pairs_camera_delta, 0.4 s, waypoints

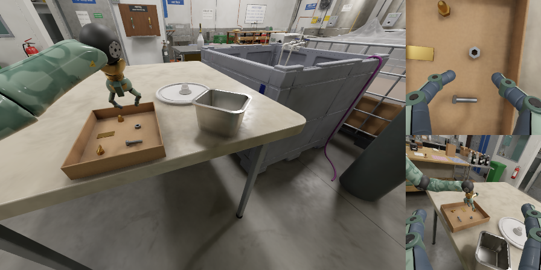R 203 -240 99, -96 -8 25, 21 -81 55, 83, tips 0 -49 96, 0 49 97. L -222 -89 426, -14 51 85, 93 -23 29, 33, tips 0 22 97, 0 -21 97. Camera 292, 0 -80 -60

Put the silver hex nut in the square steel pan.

R: rotation rx=+0.1 ry=+0.0 rz=+0.0 | L: position x=-9 y=+56 z=+77 rotation rx=+0.1 ry=+2.0 rz=+1.7 grip=+1 thumb thumb_x=+0 thumb_y=+0 thumb_z=+0 index index_x=+0 index_y=-1 index_z=+0
